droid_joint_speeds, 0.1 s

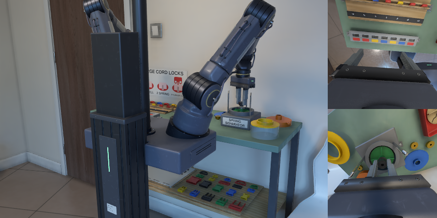R joints 13 30 25 102 -38 60 -128, 456 -194 110, 0 1 -100, 34 94 1, 26. L joints 11 0 -16 105 -19 66 -20, 332 416 197, 0 0 -100, 0 -100 0, 110. Torso joints 478. Base. Camera -914 -741 442, 78 57 -24, 58 -81 -2

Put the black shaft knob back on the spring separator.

[-0.31, -0.06, -0.41, -0.01, 0.24, -0.09, 1.89, 0.81, 0.00, 0.00, 0.00, 0.00, 0.00, 0.00, 0.00, 0.00, 0.000, 0.000, 0.000, 0.00]
